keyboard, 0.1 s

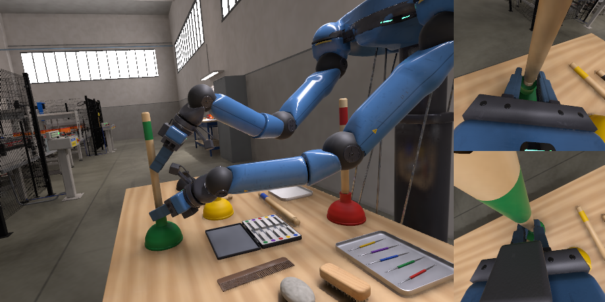R -208 140 720, -64 77 -1, -2 -1 100, 21. L -222 277 720, -84 43 33, 36 0 93, 32. Base. Camera 367, -2 16 99, 100 9 0

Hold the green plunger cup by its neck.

R> r1 s1 e5 x21 L> x32
